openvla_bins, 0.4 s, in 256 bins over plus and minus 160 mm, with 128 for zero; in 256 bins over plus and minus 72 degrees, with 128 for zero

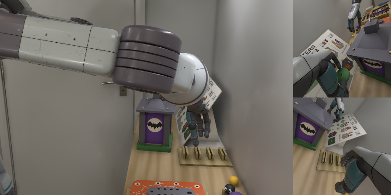R 200 150 1125, 13 97 19, 48 -23 85, 70, tips 21 15 153, 33 107 154, 9 104 155. L 145 24 1526, -1 97 25, -71 -18 68, 30, tips 24 -24 137, 24 -93 139, 9 -56 79. Base. Camera 1414, 2 -96 -27

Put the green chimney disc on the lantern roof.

176 164 100 127 106 118 116 128 130 128 128 122 128 128 123 128 129 81 83 126 145 134 31 128 128 128 128 128 128 128 128 128 128 128 128
